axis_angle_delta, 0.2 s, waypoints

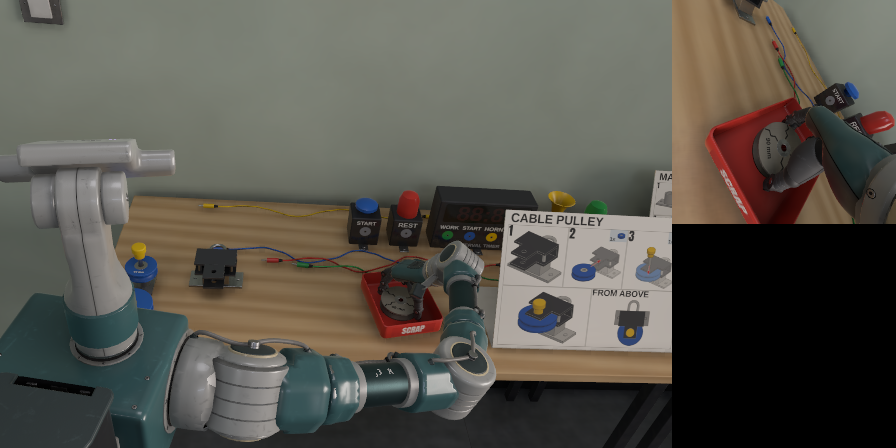R 600 -405 822, 7 0 -100, 64 77 4, 88, tips 15 -5 124, 24 99 126, 6 98 126, -10 43 56, -22 42 51. Base. Camera -401 -267 1778, 79 2 -61, 11 -99 10

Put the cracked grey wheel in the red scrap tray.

position: -0.1 0.0 2.1; gripper: 9.0; thumb: 0.0 -0.1 0.0; index: 0.0 0.2 0.0; middle: 0.0 0.3 0.0; ring: 0.0 0.0 0.0; little: 0.0 0.0 0.0
base: 0.0 0.0 0.0
